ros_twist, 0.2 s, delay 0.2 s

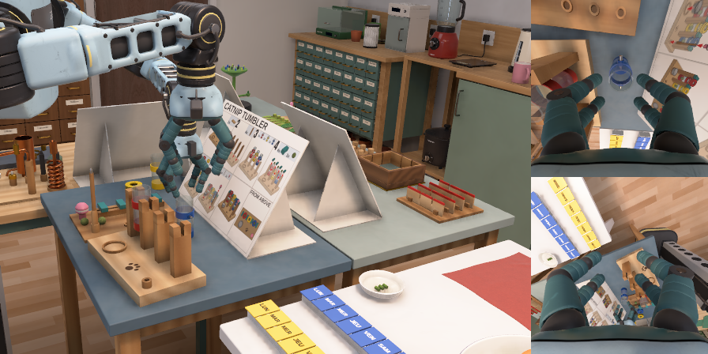R 403 -339 330, 0 1 -100, -100 4 0, 45, tips 18 -31 131, 19 30 131, -19 31 131, -19 -30 131. L 391 47 132, 0 0 -100, 90 44 0, 44, tips 19 30 131, 19 -30 131, -19 -30 131, -19 30 131. Base. Camera 361 -1252 661, 16 92 -36, 99 -16 4

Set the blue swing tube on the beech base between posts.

right_twist: {linear: {x: 0.000, y: 0.000, z: 0.000}, angular: {x: 0.00, y: 0.00, z: 0.00}}
right_gripper: {position: 0.045}
right_thumb: {thumb_x: 0.000, thumb_y: 0.000, thumb_z: 0.000}
right_index: {index_x: 0.000, index_y: 0.000, index_z: 0.000}
right_middle: {middle_x: 0.000, middle_y: 0.000, middle_z: 0.000}
right_ring: {ring_x: 0.000, ring_y: 0.000, ring_z: 0.000}
left_twist: {linear: {x: 0.001, y: 0.010, z: -0.085}, angular: {x: 0.00, y: 0.01, z: 0.07}}
left_gripper: {position: 0.044}
left_thumb: {thumb_x: 0.000, thumb_y: 0.000, thumb_z: 0.000}
left_index: {index_x: 0.000, index_y: 0.000, index_z: 0.000}
left_middle: {middle_x: 0.000, middle_y: 0.000, middle_z: 0.000}
left_ring: {ring_x: 0.000, ring_y: 0.000, ring_z: 0.000}
cmd_vel: {linear: {x: 0.000, y: 0.000}, angular: {z: 0.00}}
